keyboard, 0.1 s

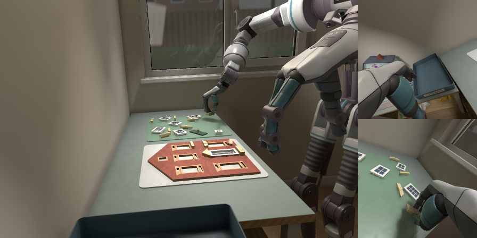R 181 360 1463, -1 100 1, -73 -1 69, 11, tips 21 42 153, 30 73 154, 6 73 154. L 200 136 376, 0 100 0, 95 0 30, 119, tips 21 13 152, 30 -130 154, 6 -130 154. Base. Camera 418, -1 26 96, 100 5 0

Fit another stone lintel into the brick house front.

R> a9 r2 s20 q2 x11
